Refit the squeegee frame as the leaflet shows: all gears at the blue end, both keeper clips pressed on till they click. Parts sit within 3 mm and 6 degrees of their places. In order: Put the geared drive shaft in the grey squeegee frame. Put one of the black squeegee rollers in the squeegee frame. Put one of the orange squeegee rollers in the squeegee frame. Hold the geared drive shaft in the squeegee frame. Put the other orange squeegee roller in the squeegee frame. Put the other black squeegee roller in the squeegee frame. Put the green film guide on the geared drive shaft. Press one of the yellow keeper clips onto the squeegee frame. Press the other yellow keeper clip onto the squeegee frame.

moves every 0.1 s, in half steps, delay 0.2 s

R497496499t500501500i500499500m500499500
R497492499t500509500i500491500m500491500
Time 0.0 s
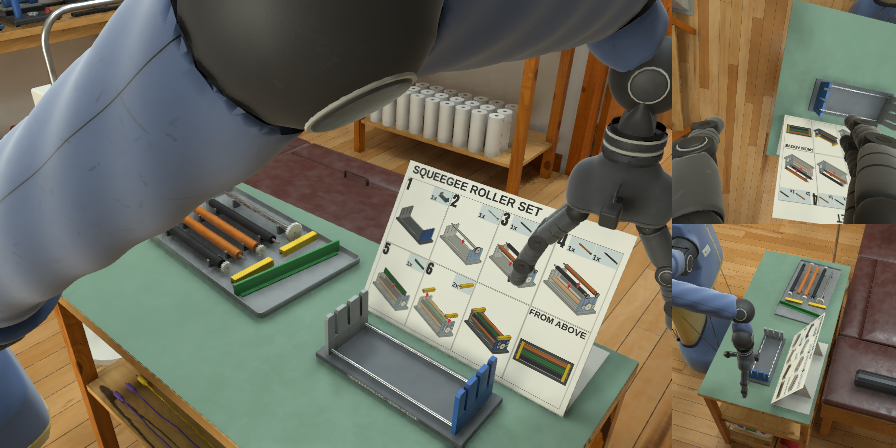C530 R577609397500600500418500557152t500408677i515590678m485590678e495509323

R496482500t500512500i500488500m500488500e496486514
R496468500t500511499i500489499m500489499e484466524
R496454500t500508499i500490499m500490499e473452535
R496454500t500506500i500489500m500489500e475458534
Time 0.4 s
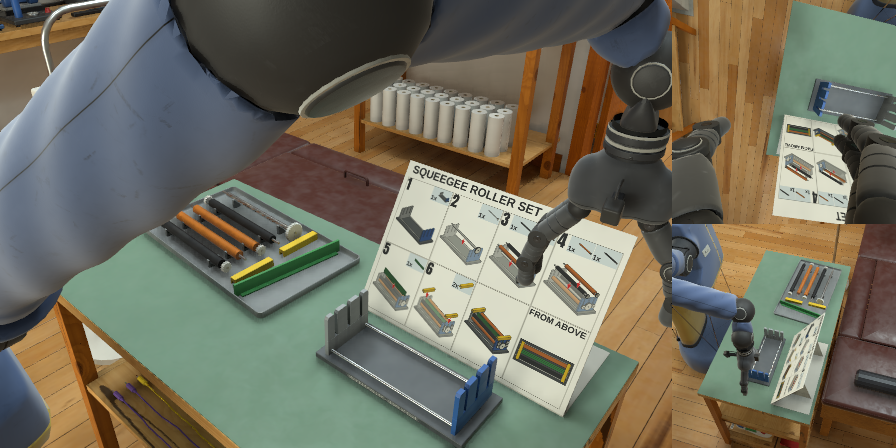C530 R577607397499600500418499557138t500419677i515579679m485579679e494507324

R496464500t500506500i500488500m500488500e481470528
R497480499t500506500i500488500m500488500e491484518
R499492498t500507500i500488500m500488500
Rt500508500i500488500m500488500
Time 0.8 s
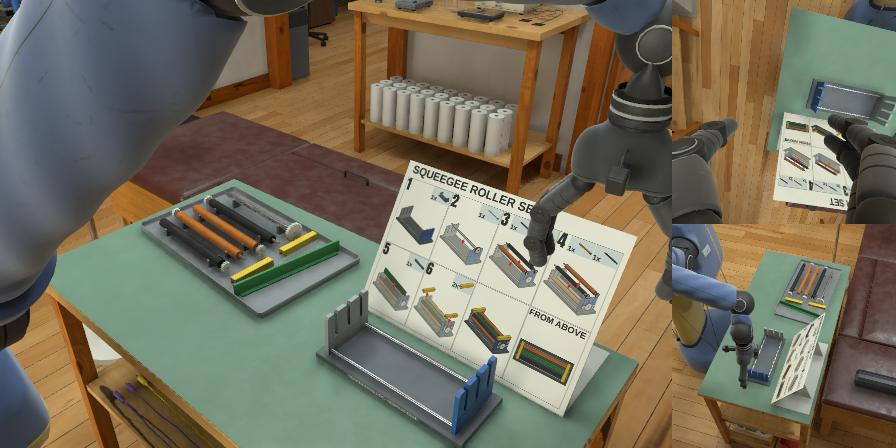C530 R577599397499600500418500557115t500428677i515565678m485565678e487497330

Rt500509500i500488500m500488500
Rt500509500i500488500m500488500
Rt500509500i500488500m500488500
R496494500t500510500i500488500m500488500
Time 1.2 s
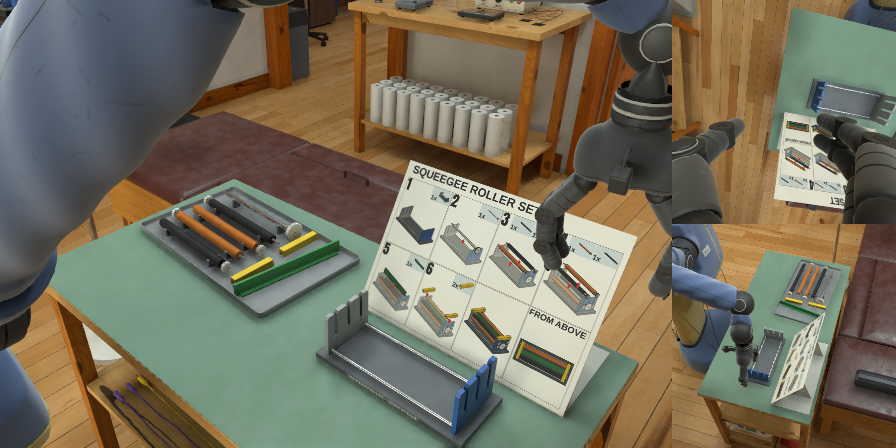C530 R577599397499600500418500557090t500438677i515550678m485550678e487496331

R493494499t500510500i500488500m500488500
R493494499t500511500i500488500m500488500
R495494498t500512500i500488500m500488500
Rt500512500i500489500m500489500
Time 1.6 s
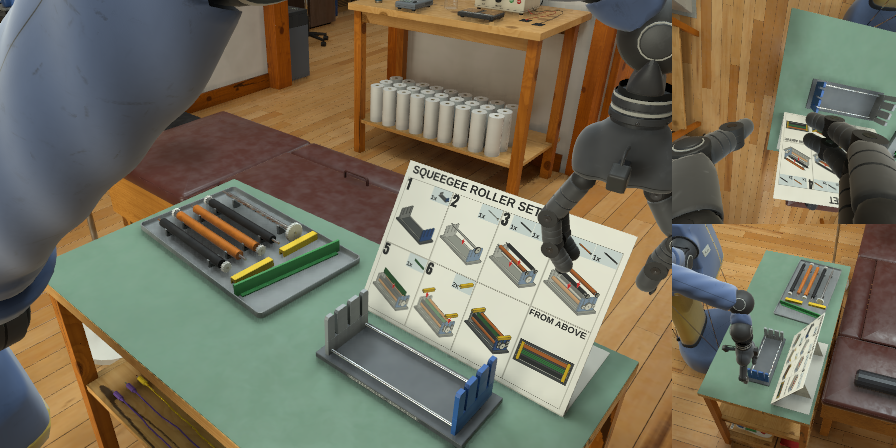C530 R577599397499600500418500557064t500450677i515536678m485536678e486496331

Rt500512500i500495500m500495500
Rt500512500i500496500m500496500
Rt500513500 B500502502
Rt500505499i500495499m500495499 B500510510
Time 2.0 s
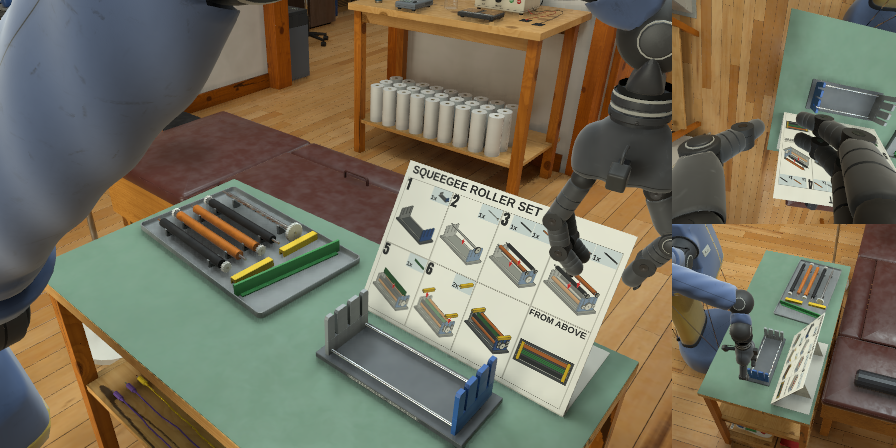C530 R577599397499600500418500557038t500465677i515525678m485525678e486496330

Rt500502500i500499500m500499500 B501523523
Rt500506498i500496499m500496499 B501536536
Rt500515495i500491497m500491497 B500547547
Rt500500501i500501500m500501500 B499555555
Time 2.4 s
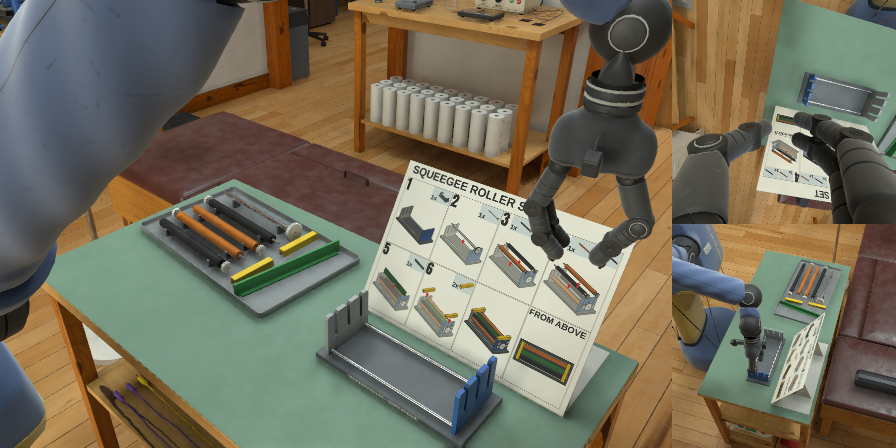C530 R571599412499600500415499553026t500473676i515522678m485522678e484496338

Rt500497502 B499560561
B500562563
B500561562
B500557557
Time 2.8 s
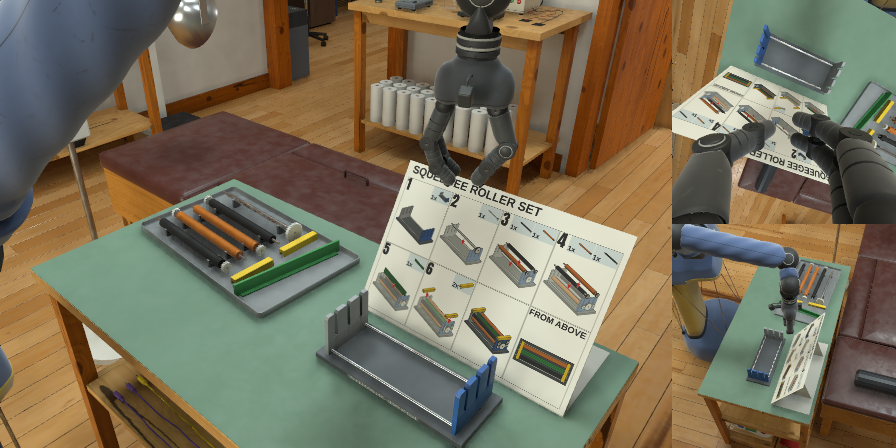C530 R547598457499600500408500540020t500478676i515520677m485520677e472495374

Rt500499500 B500549549
B500538538
B500525526
B501512512
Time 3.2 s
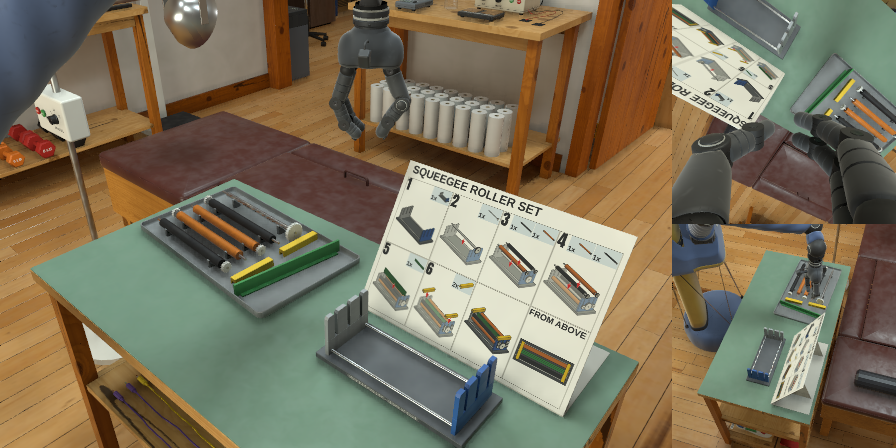C530 R510598508500600499403500522023t500476676i515522678m485522678e453496410

hold
hold
hold
hold
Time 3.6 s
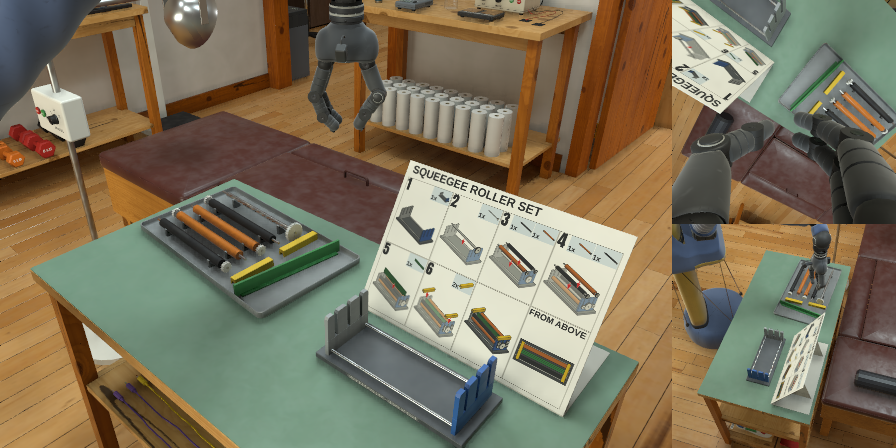C530 R504599516499600499402500519024t500476676i515522678m485522678e447496420

hold
hold
hold
hold
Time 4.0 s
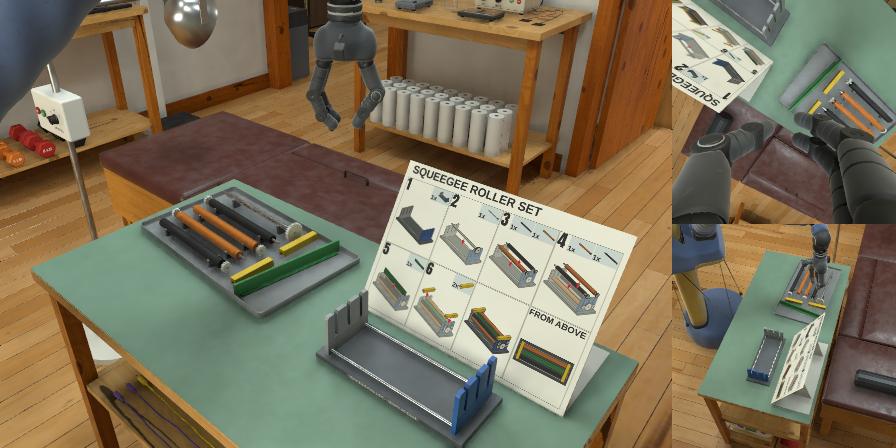C530 R503598516500600500402500519024t500476676i515522678m485522678e446496420

hold
R488504507
R477516517500496500500
R463534533500488500500
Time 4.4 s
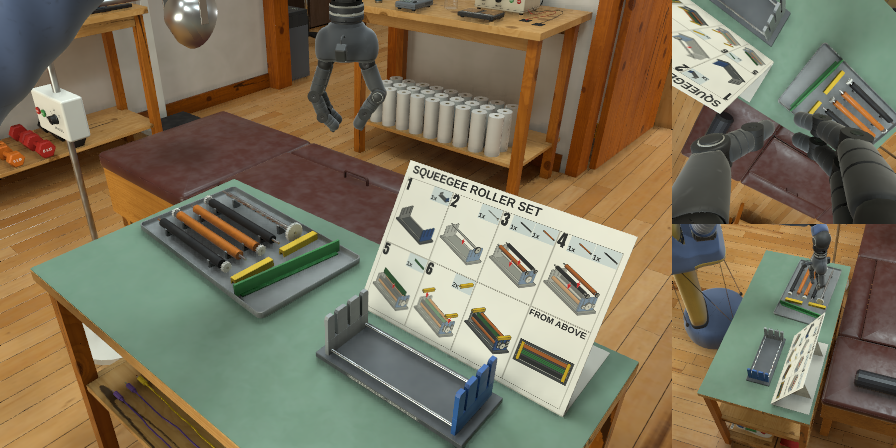C530 R503599516500600500402500519024t500476676i515522678m485522678e446496419

R452548546500480500500
R443556550500470500500
R442556553502464499500
R441556551502462499500
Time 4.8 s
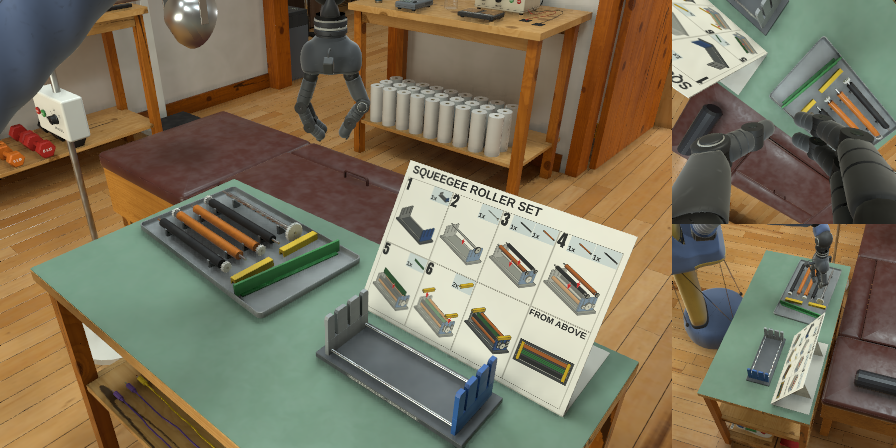C530 R495608524500600499400500508024t500476676i515522678m485522678e448498423

R439556552503462501500
R440556554503462501500
R442558553503464501500
R442558553503462501500
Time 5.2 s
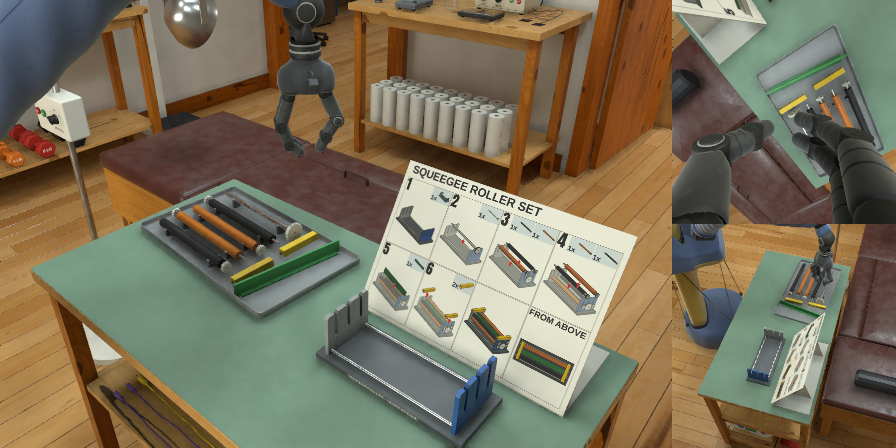C530 R482621536500600499402500480024t500476676i515522678m485522678e450500432

R442556553503462501500
R442556553503462501500
R440558554503462501500e521542557
R442560553503464501500e524548558
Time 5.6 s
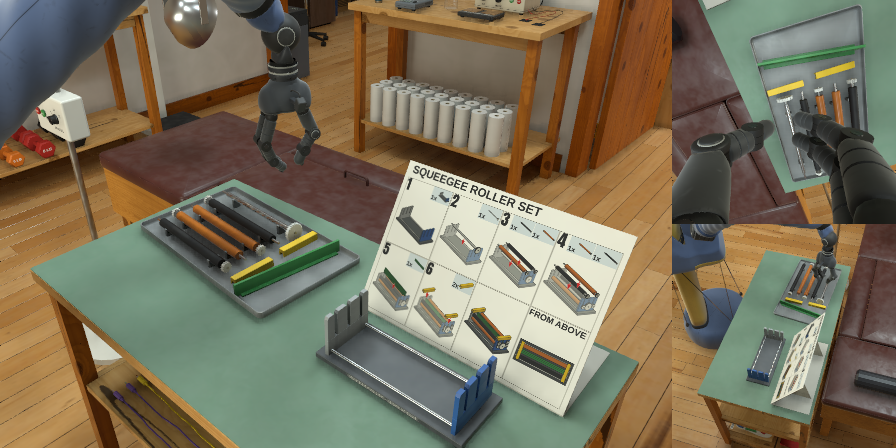C530 R470634548500600499411500454024t500476676i515522678m485522678e450503444

R446566551503468501500e512538566
R450570547502478499500e504534568
R455570539502488499500
R468558526503494501500
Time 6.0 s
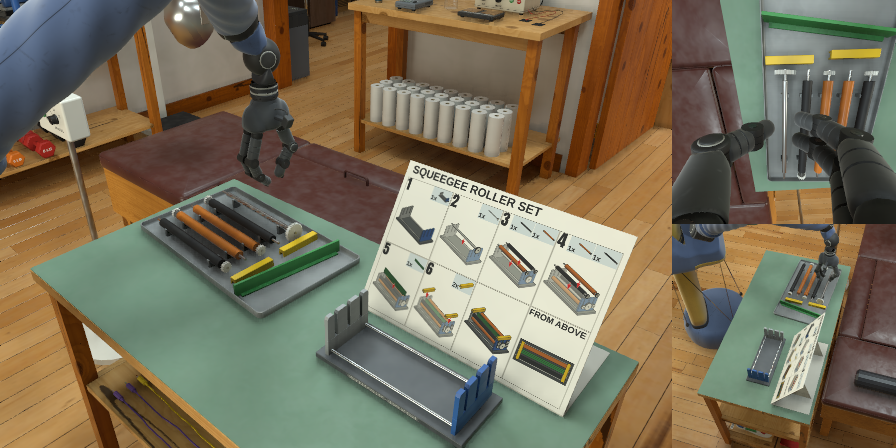C530 R459648559500600499425499433024t500476676i515522678m485522678e452509458

R484542513
R493524504
R496512500
R496504500
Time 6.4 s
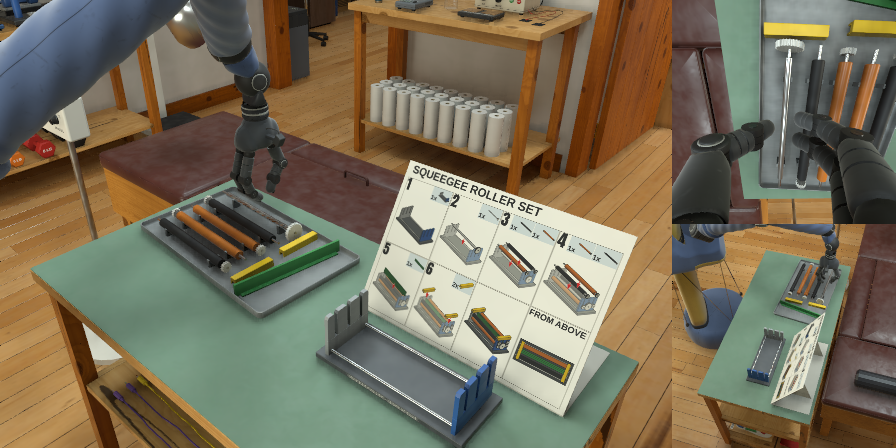C530 R454661564500600499428500431024t500476676i515522678m485522678e452515469

R496502497
hold
R499498498
hold
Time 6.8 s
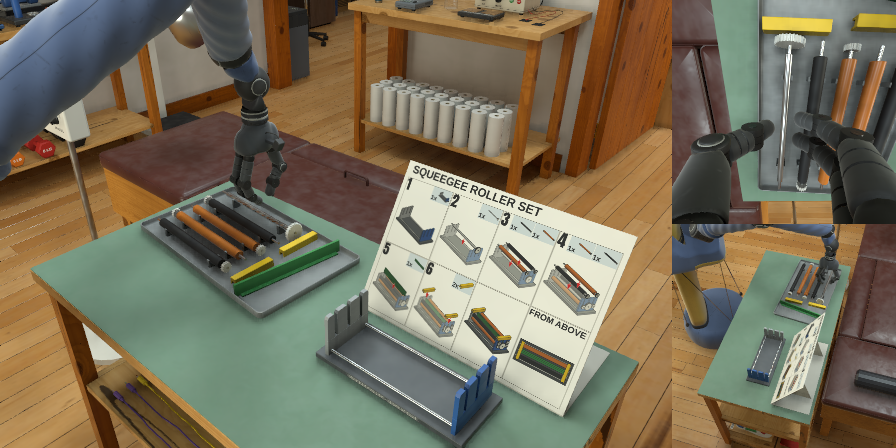C530 R453662565500600500428500431024t500476676i515522678m485522678e453516469

hold
hold
R498510496
R498528496
R498544496
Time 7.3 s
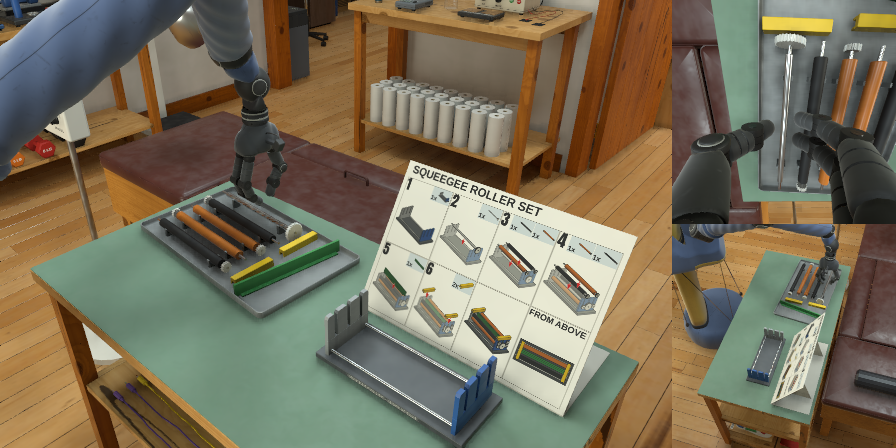C530 R453663565500600500428500431024t500476676i515522678m485522678e453516469

R498550496
R498542496
R498528496
R496512497
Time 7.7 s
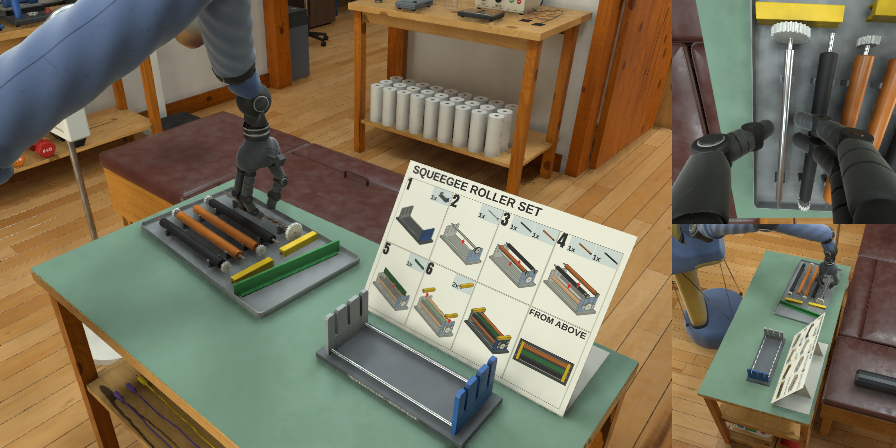C530 R453673564500600500428500431024t500476676i515522678m485522678e455521472

hold
hold
Rt500502500i500499500m500499500
Rt500505500i500496500m500496500
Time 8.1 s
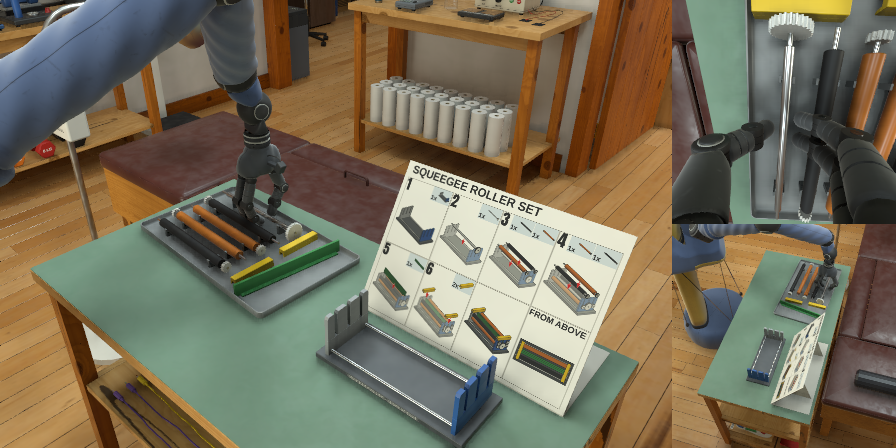C530 R453676564500600500428500431024t500476676i515522678m485522678e456523474

hold
R499496498t500505500i500496500m500496500
Rt500505500i500496500m500496500
Rt500505500i500496500m500496500
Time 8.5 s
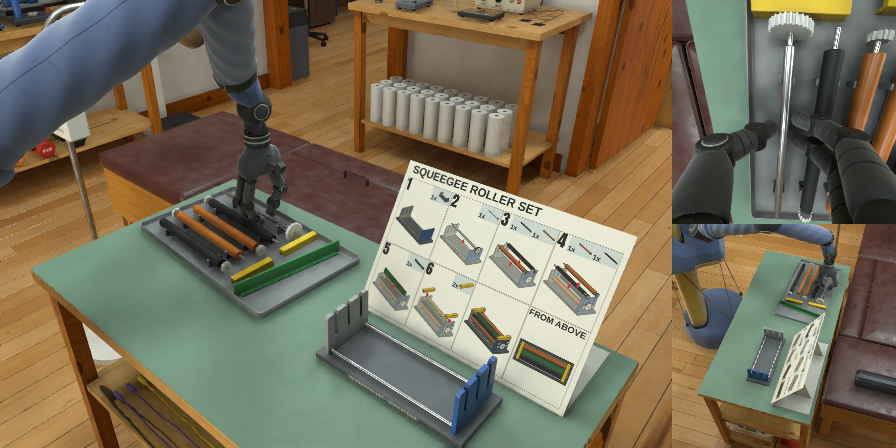C530 R453676564500600500428500431016t500480676i515519678m485519678e456523474

Rt500499500i500496500m500496500
Rt500499500i500496500m500496500
Rt500507498i500497499m500497499
Rt500516493i500492496m500492496
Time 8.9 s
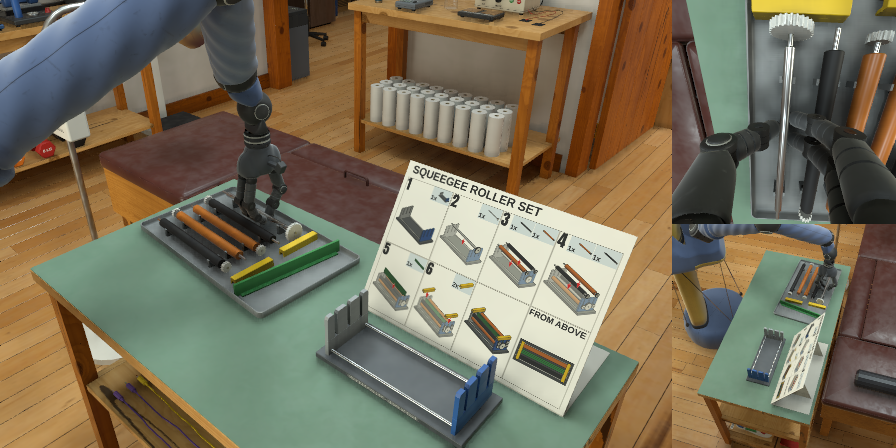C530 R453676564500600500428500431010t500482677i515515678m485515678e456523473

Rt500523490i500486494m500487494
Rm500486493
Rt500520491i500485494m500485494
hold
hold
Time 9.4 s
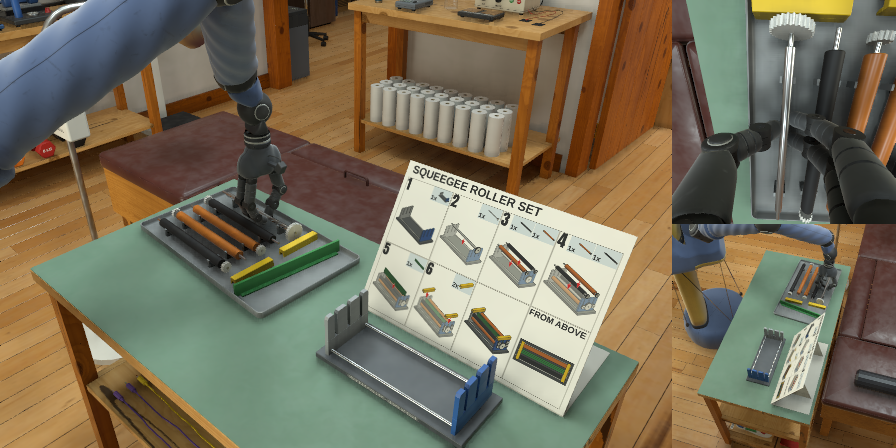C530 R454676564500600500428500431006t500486676i515514678m485514677e456523474

R496480497
R498460496
R502432487
R510410477
R523404458
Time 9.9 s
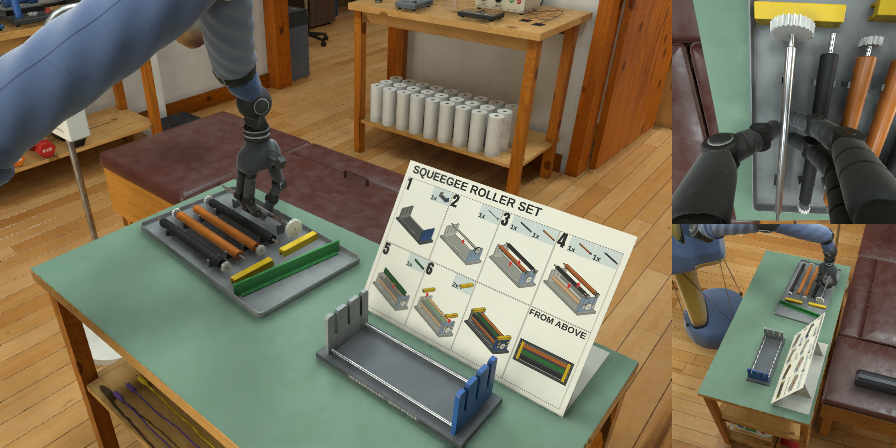C530 R454671563500600500428500431006t500486676i515515678m485514677e456521472

R534412439
R541430424
R547448414497498499500
R553464407
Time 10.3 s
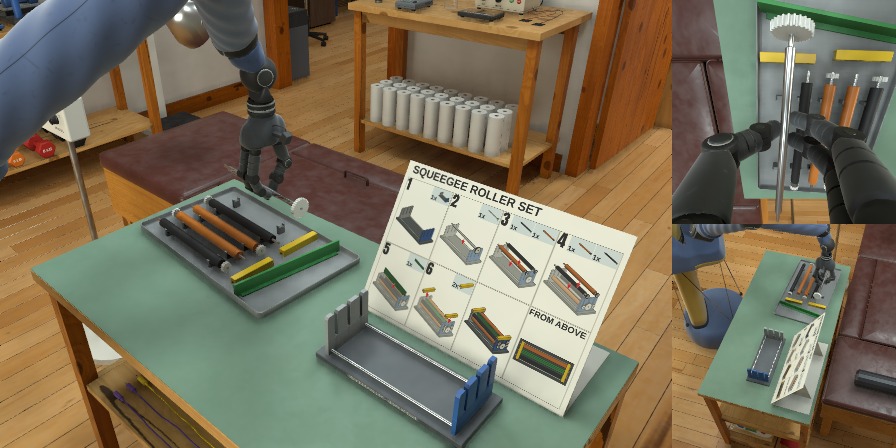C530 R459652553500600501428501430006t500486676i515515678m485514677e455513456

R553476404
R554486401
R554492401497498499500
R555494399
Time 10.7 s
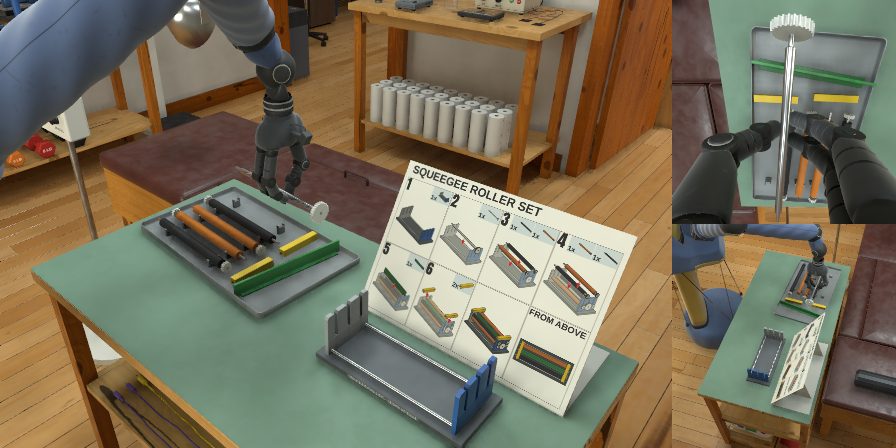C530 R471646534500600501429500430006t500486676i515515678m485514677e458511435

R556492400497498499500
R554492401
R554494401499498498500e491498432
R555494399
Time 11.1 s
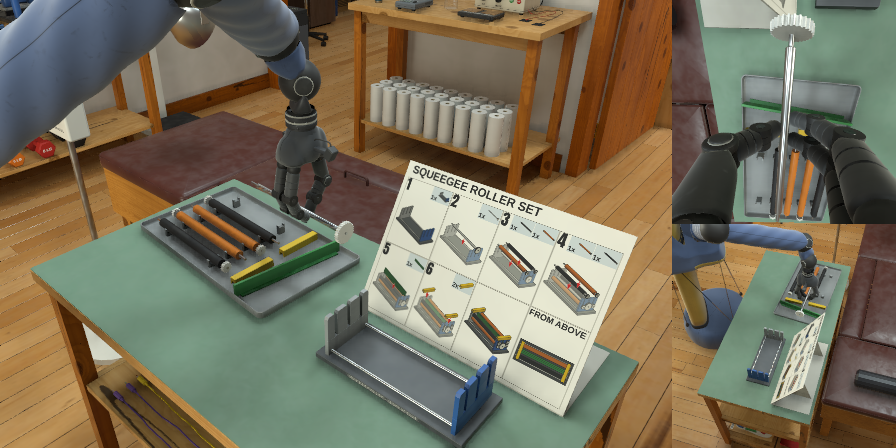C530 R483646513499600501430500429006t500486676i515515678m485514677e460512416

R555492399
R554492401496498497500
R554494401
R554494401499498498500
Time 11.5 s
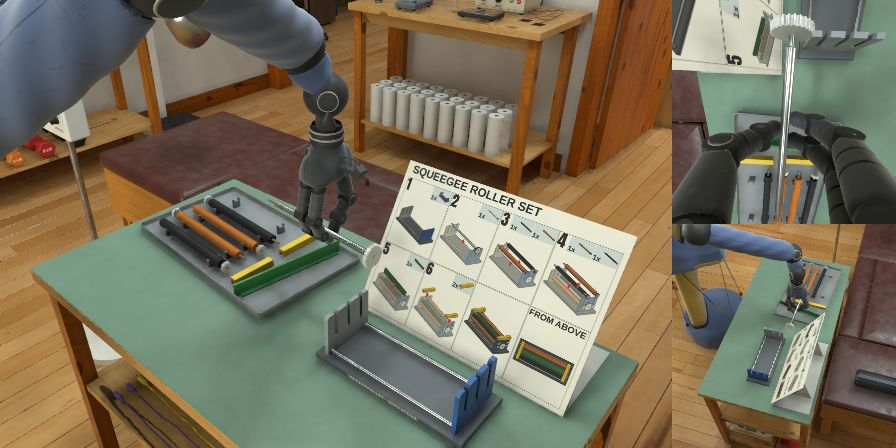C530 R495645492499600501431500428006t500486676i515515678m485514677e457511399

R554492401
R554492401499498498500
R554492401497498499500
R553492402
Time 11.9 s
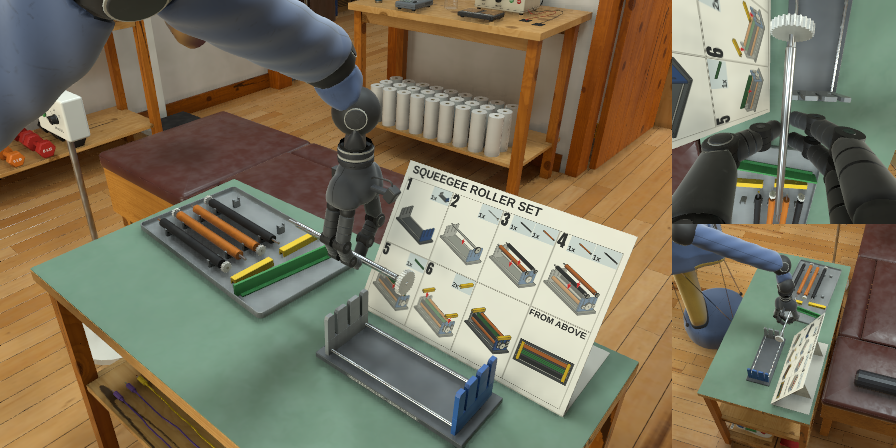C530 R508645471500600501432501427006t500486676i515515678m485514677e452509387

R553494402
R553494402499498498500t500518492i500484493
R553496402
R546504412
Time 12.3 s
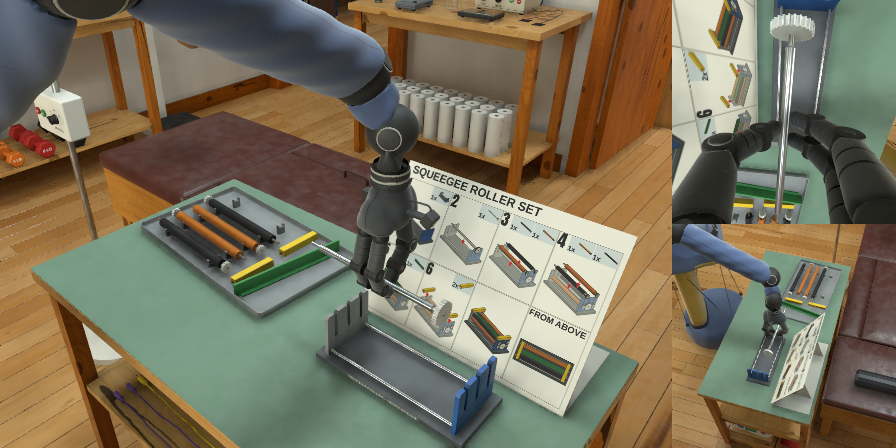C530 R520645450499600500433500426006t500486676i515515678m485514677e447507379

R540512425
R525516453
R511516478
R501510493
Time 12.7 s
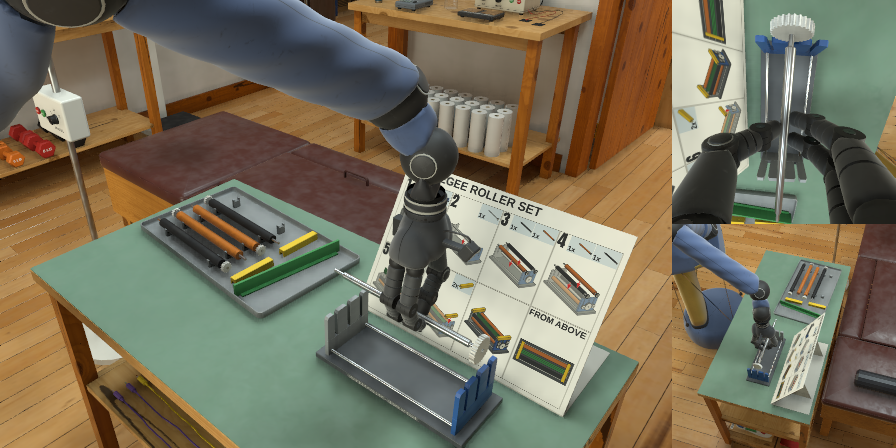C530 R529646434499600501433500426006t500486676i515515678m485514677e446508375

R497502499
hold
hold
hold
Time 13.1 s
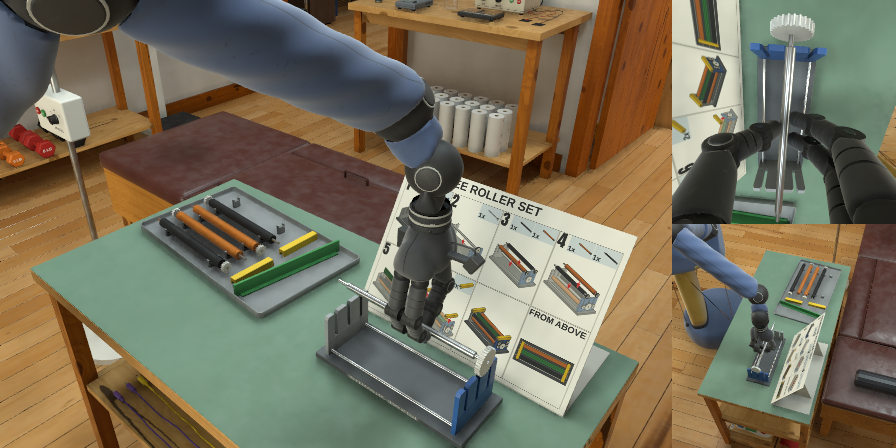C530 R531650431500600500433500426006t500486676i515515678m485514677e447509374

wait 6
R500496500
hold
hold
hold
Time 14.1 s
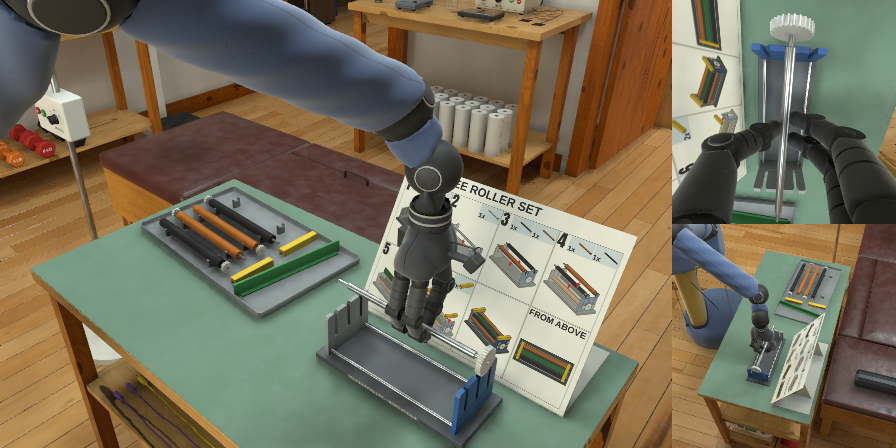C530 R531650431500600500433500426006t500486676i515515678m485514677e447509374

R497498499499500498500
R499500498498500496500
R499502498
R499504498499500498500
R497508499
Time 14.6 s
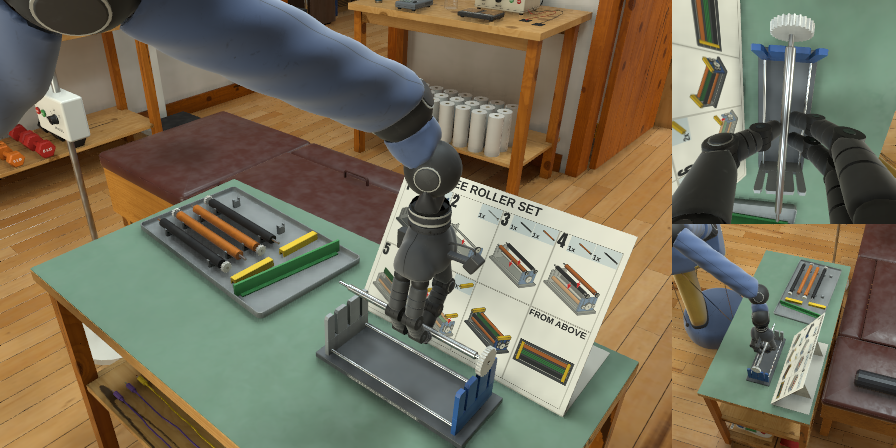C530 R531650431501600499433500426006t500486676i515515678m485514677e447509375

R497512499
R497516499
R497518499
R497520499
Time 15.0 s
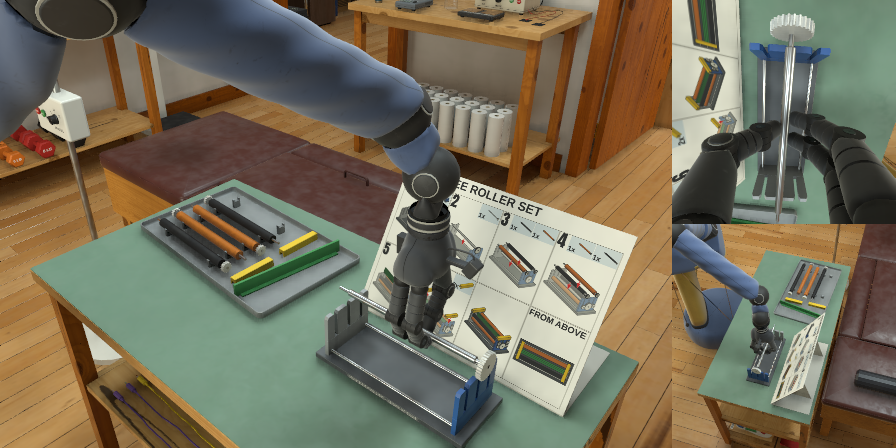C530 R531652431502600499433500426006t500486676i515515678m485514677e448510375

R497522499
R497530499
R497536499
R497540499
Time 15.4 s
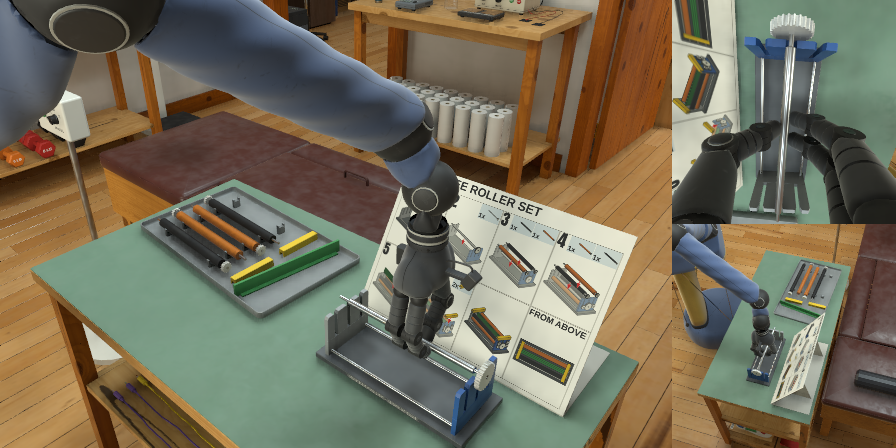C530 R531658431501600499433500426006t500486676i515515678m485514677e450513375

R497540499
R497530499
R497516499
R497506499
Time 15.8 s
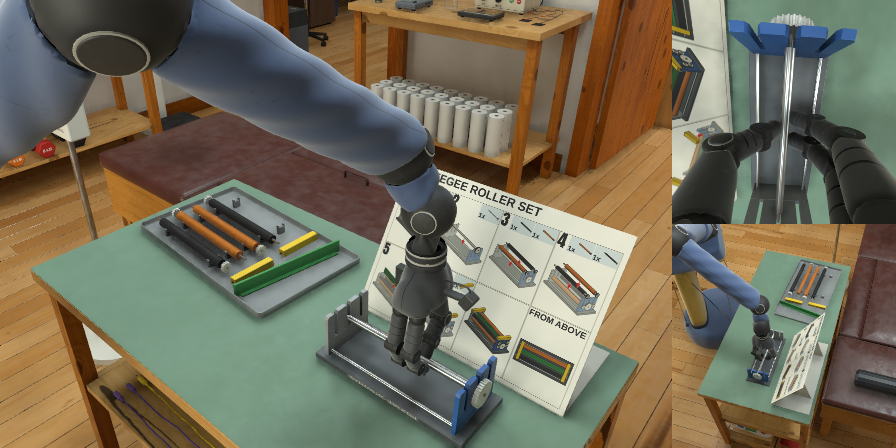C530 R531668431501600499433500426006t500486676i515515678m485514678e454518375

hold
hold
Rt500513494i500487494m500488495
Rt500505498i500496498m500496498
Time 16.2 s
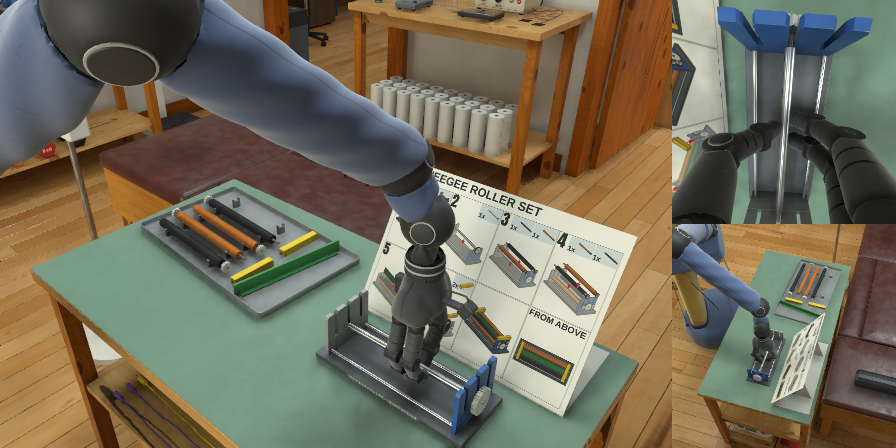C530 R531671431502600499433500426006t500486676i515515678m485514678e455519375

Rt500499500i500501500m500501500
Rt500498500i500502500m500502500
Rt500497500i500503500m500503500
Rt500496500i500504500m500504500
Rt500493500i500506500m500506500
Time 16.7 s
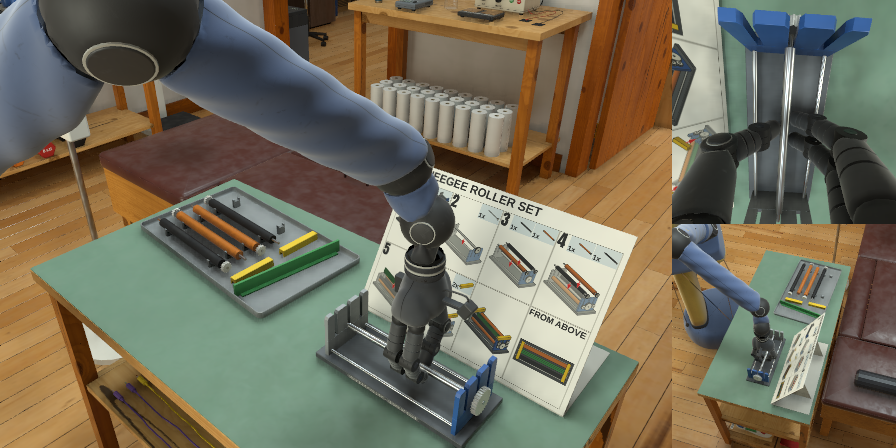C530 R531670431502600499433500426010t500484676i515517678m485516678e455519375

Ri500504500m500504500
hold
Rm500501500
R497494499
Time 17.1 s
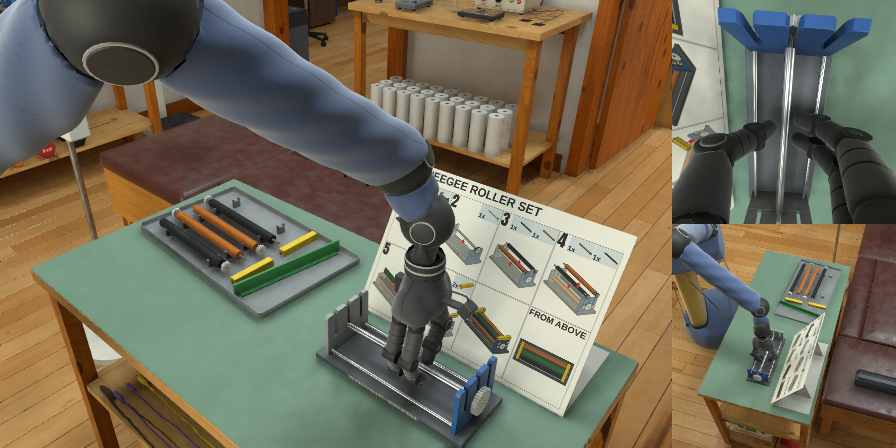C530 R531670431502600499433500426022t500477676i515522678m485522678e455519375

R498482501
R496466502
R487438509
R474418518
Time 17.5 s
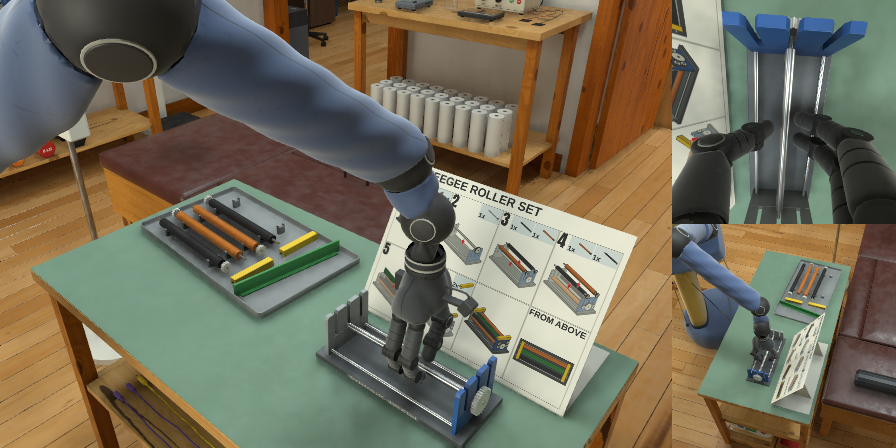C530 R531669431502600499433500426024t500476676i515522678m485523678e454519375

R455416535
R440428550
R429452562
R421470569503502501500
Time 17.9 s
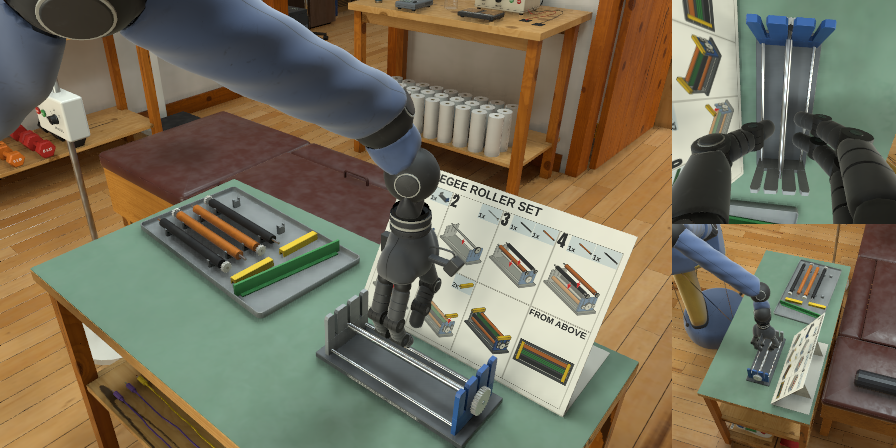C530 R524653437502600499433501426024t500476676i515522678m485523678e448510375

R418486572
R417494571503502501500
R416502572503502501500
R416502572504502498500
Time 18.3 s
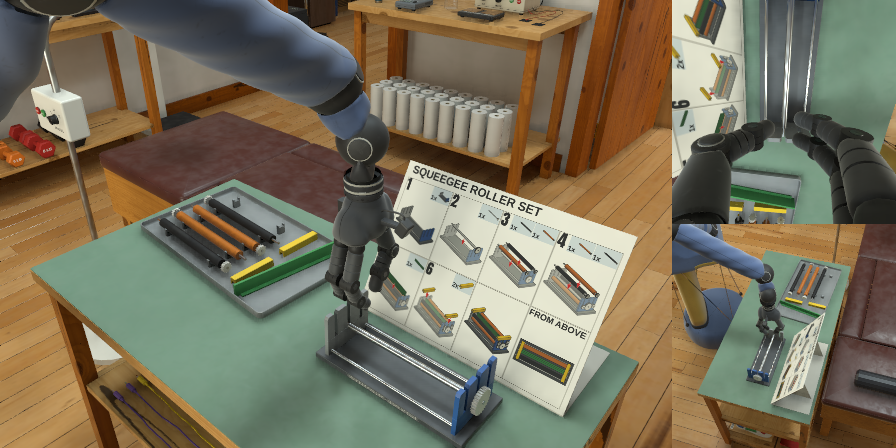C530 R508647451503600500432502426024t500476676i515522678m485523678e444506375

R416502572
R416502572503502501500
R416504572503502501500
R416502572504502500500
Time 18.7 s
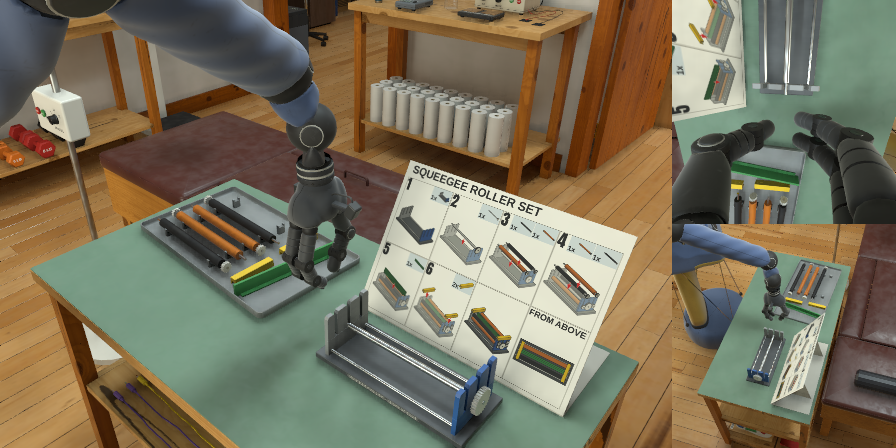C530 R490648467504600501431504427024t500476676i515522678m485523678e446506377

R416502572
R415502570503500501500
R416502572503502501500
R416502572504502500500e528514558
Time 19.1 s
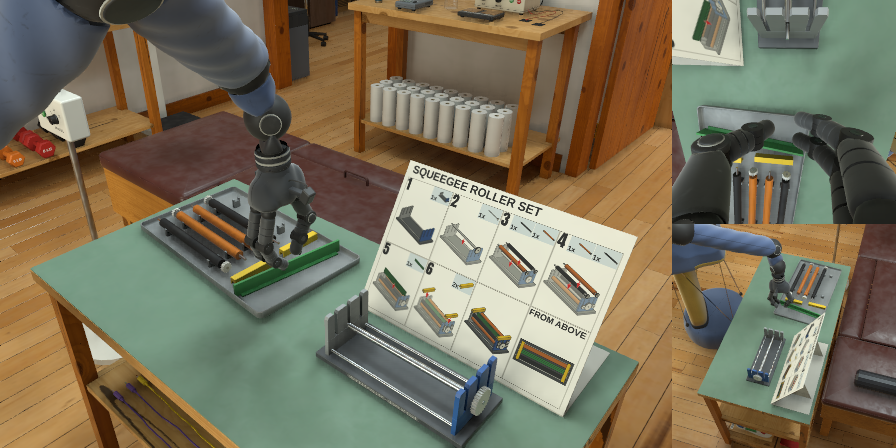C530 R472649483505600503430505428024t500476676i515522678m485523678e451509384

R416502572504502498500
R415502570
R416502572503502501500
R416502572504502500500
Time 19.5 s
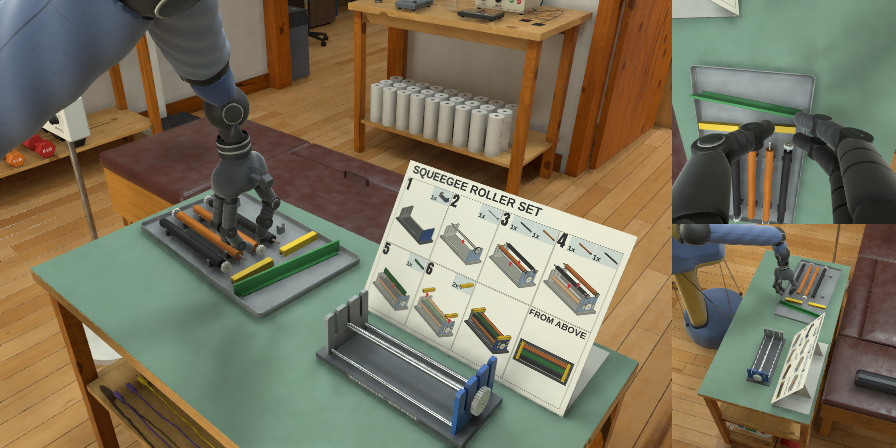C530 R454650499507600504429508430024t500476676i515522678m485523678e456511397

R416502572e504494588
R415502570504500500500e493486594
R416502572e489484599
R418504572e484484603
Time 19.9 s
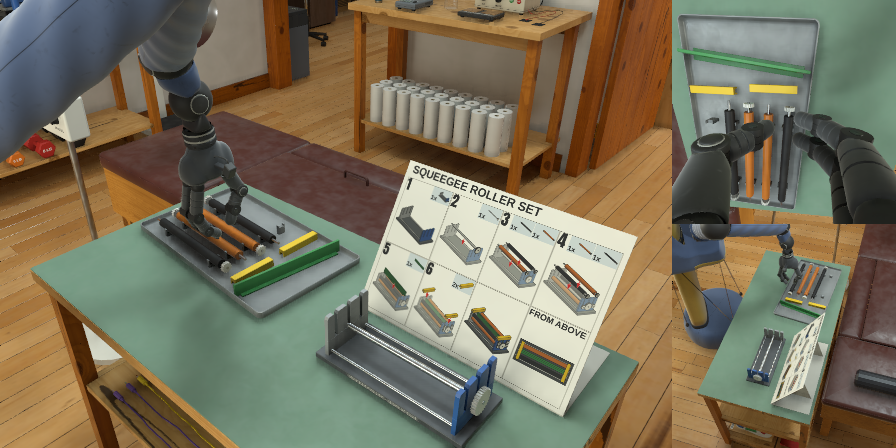C530 R436652514508600505429509431024t500476676i515522678m485523678e458510417

R424516567503500501500e482492604
R432528560e486504598
R455532544e509530570
R477530526e533550537
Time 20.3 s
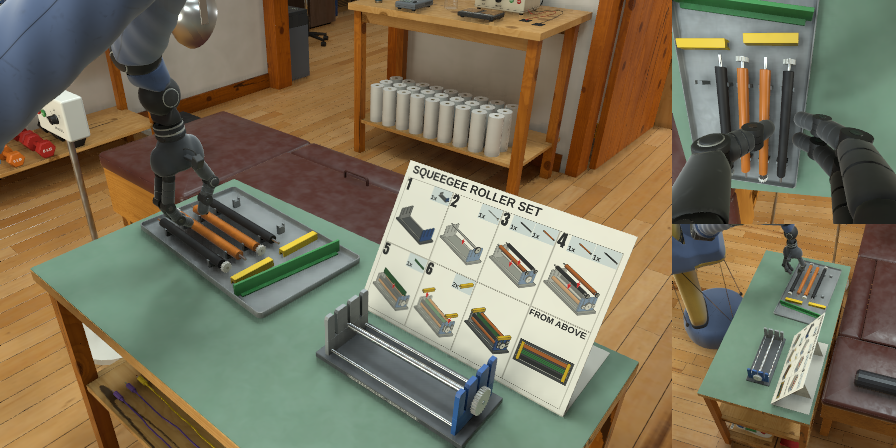C530 R419655529509599506428511431024t500476676i515522678m485523678e453505442

R491522509e532544513
R496514502
R496506500
hold
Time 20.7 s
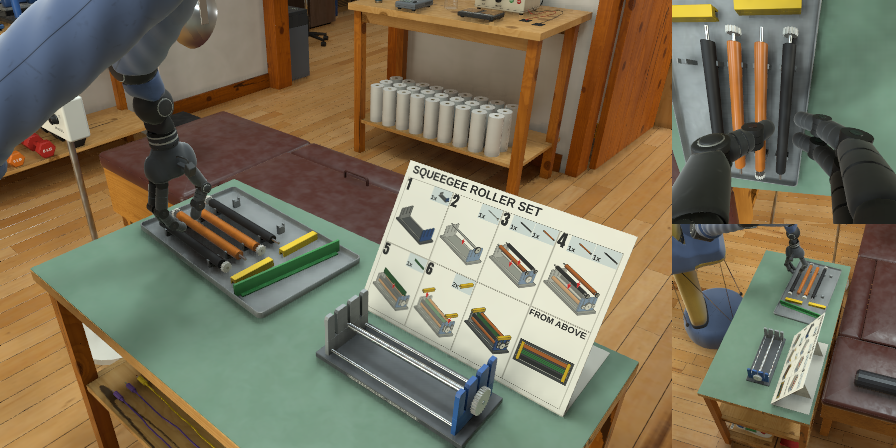C530 R415661534508599507428510431024t500476676i515522678m485523678e455511453

R497500499
hold
hold
R499498498
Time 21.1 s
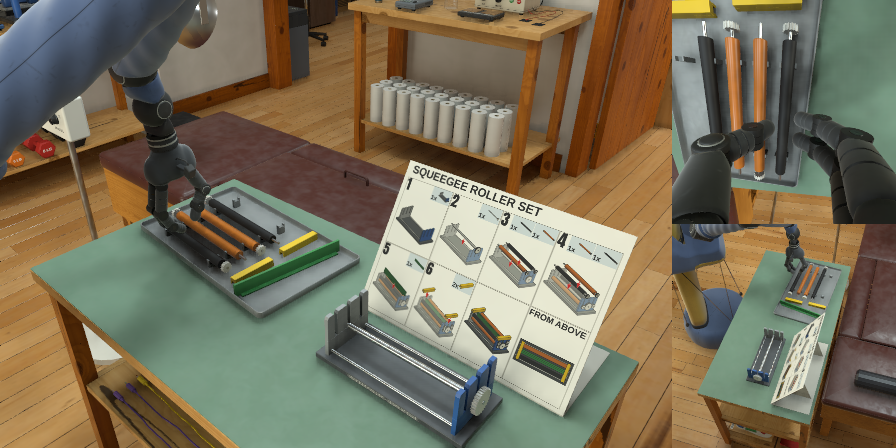C530 R414662534508599507428511431024t500476676i515522678m485523678e455511454

hold
hold
R499512498
R500528500
R501544502
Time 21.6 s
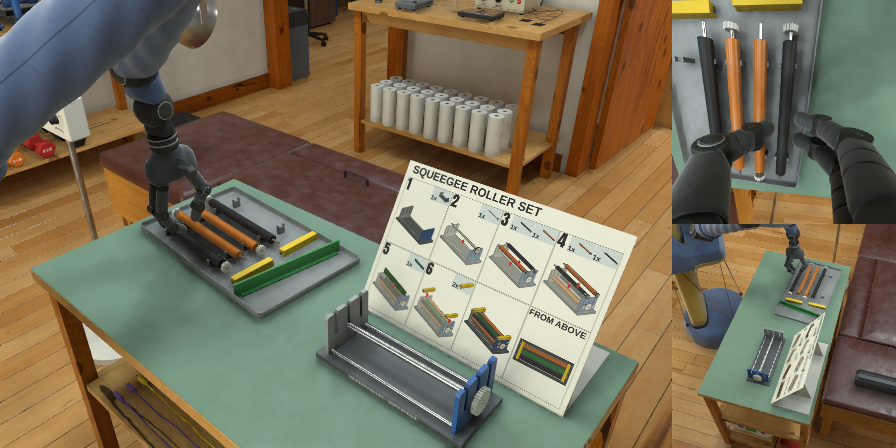C530 R415662534508599507428511431024t500476676i515522678m485523678e455512454

R502550504
R501544502
R500530500
R499512498
